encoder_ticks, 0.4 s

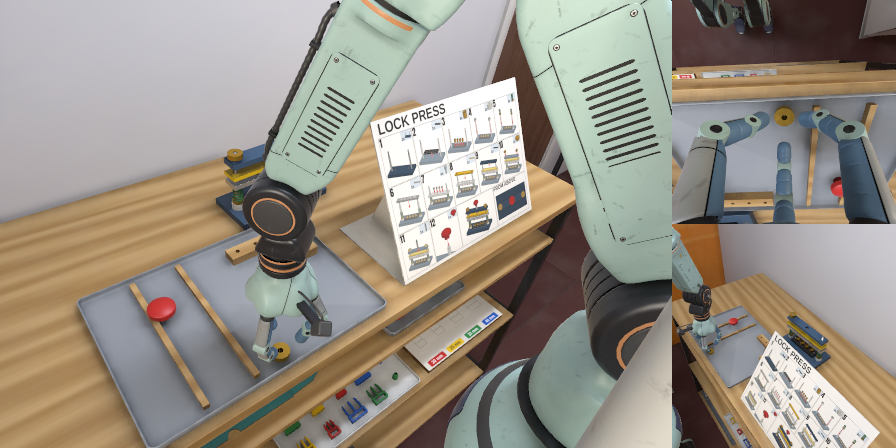R joints -32 25 129 -7 22 -19, 310 204 57, 0 0 -100, 52 85 0, 39, tips 0 -27 147, 24 14 147, -24 14 146. Torso joints 309. Base. Camera -29 428 612, 57 -52 -64, -61 -79 9
1680,2334,3510,1966,2299,1827,39,0,-27,147,24,14,147,-24,14,146,309,0,0,2048

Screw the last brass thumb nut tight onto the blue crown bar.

1684,2393,3506,1945,2244,1840,39,0,-28,147,24,14,146,-23,13,146,309,0,0,2048
